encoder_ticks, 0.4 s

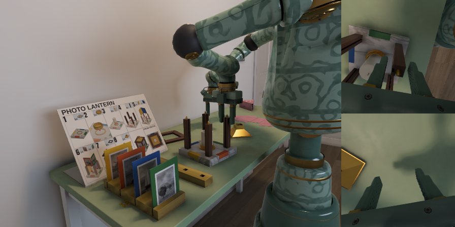R joints 77 56 -113 98 91 -64 -10, 401 -326 86, 0 1 -100, 97 -23 0, 62. L joints 78 10 -110 112 93 -89 17, 277 -4 145, -1 -1 -100, -89 45 0, 38. Torso joints 449. Base. Camera 128 904 394, 39 -89 -23, -92 -39 -5
2922,2683,758,3159,3087,1315,1932,62,2933,2163,791,3324,3105,1041,2242,38,449,0,0,2048

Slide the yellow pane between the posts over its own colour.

2923,2682,757,3159,3087,1314,1933,62,3029,2217,830,3389,3210,1016,2230,38,449,0,0,2048
